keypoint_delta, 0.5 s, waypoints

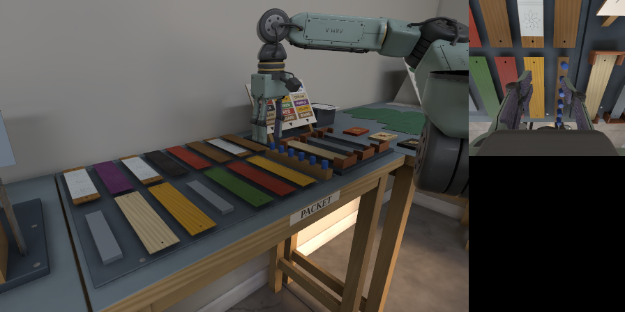R 87 188 653, 0 100 0, 80 0 60, 52. Base. Camera 260, 0 36 93, 100 1 0

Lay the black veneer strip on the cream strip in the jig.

R306506478498499501498500501 B500500500
